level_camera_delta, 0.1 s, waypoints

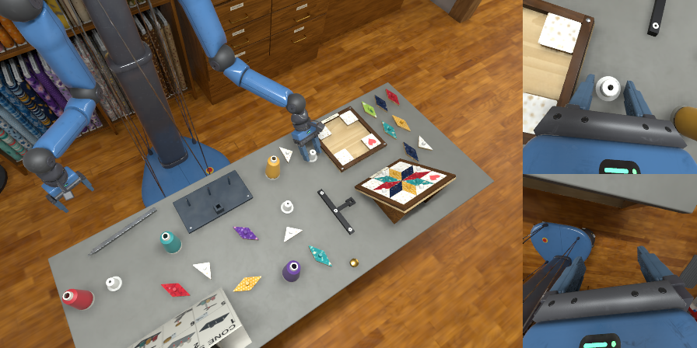R -625 1023 451, 1 100 -7, -60 -5 -80, 94. L 217 1093 678, 36 81 -46, -79 0 -62, 54. Base. Camera 2005, 1 88 47, 100 -1 0

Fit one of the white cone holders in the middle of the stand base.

R500500500 L499500500500501500492 B500500500
